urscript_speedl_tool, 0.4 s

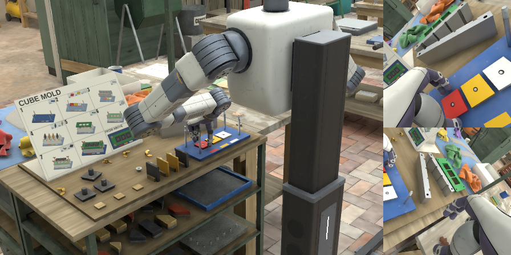R 202 672 1900, 1 100 -1, -97 1 24, 57, tips 15 12 124, 24 83 126, 6 86 125, -10 40 66, -21 39 59. L 8 813 1679, 0 100 0, 67 0 -74, 54, tips 15 -11 125, 24 -80 126, 6 -79 126, -10 -42 56, -22 -42 51. Base. Camera 861, -2 41 91, 100 4 0

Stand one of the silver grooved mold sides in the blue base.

speedl(in_tool([0.062, 0.244, 0.071, -0.01, 0.00, 0.46]), a=5) # right
rq_move(153) # right
set_thumb([0.000, 0.006, 0.001]) # right
set_index([0.001, -0.016, 0.000]) # right
set_middle([0.002, -0.021, 0.000]) # right
set_ring([0.000, 0.000, 0.000]) # right
set_little([0.000, 0.000, 0.000]) # right
speedl(in_tool([-0.052, 0.005, -0.210, 0.00, 0.00, 0.20]), a=5) # left
rq_move(94) # left
set_thumb([0.000, -0.008, 0.000]) # left
set_index([0.000, 0.004, 0.000]) # left
set_middle([0.000, 0.004, 0.000]) # left
set_ring([0.000, 0.002, 0.015]) # left
set_little([0.002, 0.003, 0.013]) # left
set_base([0.000, 0.000, 0.000])
